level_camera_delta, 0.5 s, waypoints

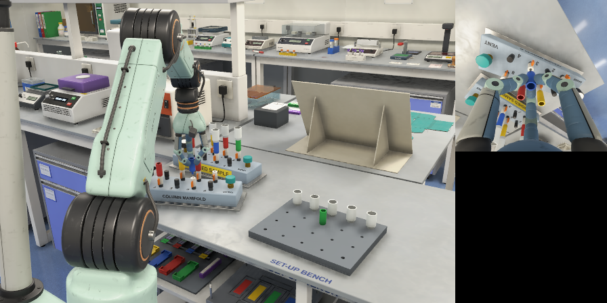R -122 492 1188, -1 100 1, -95 -1 33, 11, tips 0 -14 146, 12 7 146, -12 7 147. Base. Camera 635, -1 37 93, 100 4 0

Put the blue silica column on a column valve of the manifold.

R500510501500500500489t500515492i480489487m520488487
